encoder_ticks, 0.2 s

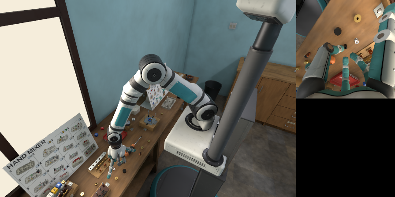R joints -40 43 114 0 23 46, 417 297 58, 0 0 -100, 99 -11 0, 25, tips 0 -20 147, 111 -36 131, 12 16 147, -12 16 147, -108 -35 133. Torso joints 742. Base. Camera -12 688 958, 40 -69 -60, -86 -51 2
1596,2541,3345,2046,2305,2574,25,0,-20,147,111,-36,131,12,16,147,-12,16,147,-108,-35,133,742,0,0,2048

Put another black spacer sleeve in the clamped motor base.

1596,2571,3334,2045,2284,2574,25,0,-20,146,113,-37,129,12,17,147,-12,16,147,-112,-36,130,742,0,0,2048
